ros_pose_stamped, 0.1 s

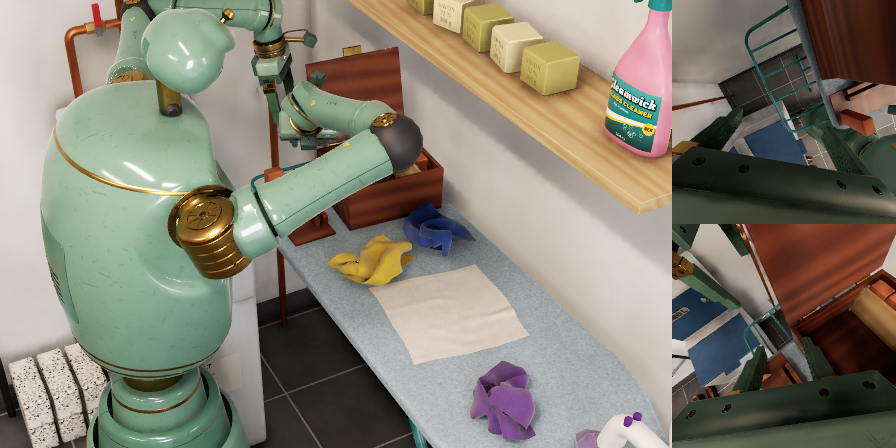R 409 149 1028, 27 61 -75, 92 -40 0, 50. L 418 310 1031, 14 -11 -98, -57 -82 0, 110. Base. Camera -237 -1411 2016, 33 74 -58, 91 -42 -1
right_pose: {position: {x: 0.4086, y: 0.1493, z: 1.0277}, orientation: {x: -0.783, y: -0.510, z: -0.298, w: 0.196}}
right_gripper: {position: 0.0498}
left_pose: {position: {x: 0.4180, y: 0.3105, z: 1.0314}, orientation: {x: 0.950, y: -0.299, z: 0.085, w: 0.029}}
left_gripper: {position: 0.1100}
base: {forward: 0.0000, left: 0.0000, turn_left: 0.000}

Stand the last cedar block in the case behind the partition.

right_pose: {position: {x: 0.3922, y: 0.1557, z: 1.0273}, orientation: {x: -0.745, y: -0.563, z: -0.285, w: 0.216}}
left_pose: {position: {x: 0.4182, y: 0.3104, z: 1.0313}, orientation: {x: 0.950, y: -0.299, z: 0.085, w: 0.029}}
base: {forward: 0.0003, left: -0.0001, turn_left: 0.000}
